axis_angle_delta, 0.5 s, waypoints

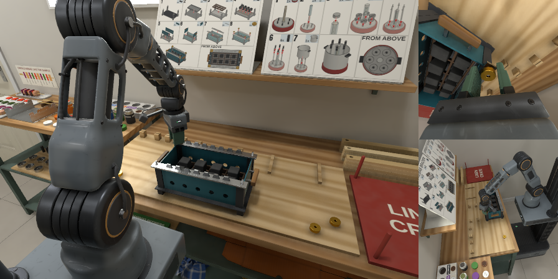R 484 71 147, 1 0 -100, 68 73 0, 33. Base. Camera -120 -298 560, 79 32 -52, 36 -93 -3

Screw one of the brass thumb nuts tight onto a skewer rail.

position: 0.0 0.0 0.0; rotation: 0.00 0.00 1.00 16.8; gripper: 1.6
base: 0.0 0.0 0.0
